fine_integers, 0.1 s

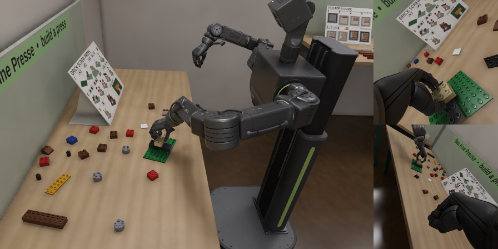R 312 -440 201, 0 0 -100, 82 58 0, 0, tips 12 34 104, 20 39 105, 6 41 105, -8 34 51, -18 33 46. L 513 26 60, 0 0 -100, -94 34 0, 26, tips 13 -20 104, 20 -58 105, 6 -59 105, -9 -36 47, -19 -35 43. Base. Camera 521 915 737, -10 -82 -56, -99 7 8
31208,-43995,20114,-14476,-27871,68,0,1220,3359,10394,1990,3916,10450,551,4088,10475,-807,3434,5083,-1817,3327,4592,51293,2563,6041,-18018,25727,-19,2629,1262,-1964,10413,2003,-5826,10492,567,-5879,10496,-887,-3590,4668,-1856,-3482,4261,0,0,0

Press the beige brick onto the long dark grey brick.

31185,-44017,20085,-14475,-27874,69,0,1277,3830,10309,2028,4032,10454,521,3992,10416,-861,3446,5096,-1747,3354,4608,51208,2448,5888,-18108,25656,10,1157,1466,-3927,9877,1871,-4744,10204,438,-4907,10094,-857,-3567,4683,-1827,-3480,4261,-6,16,-1
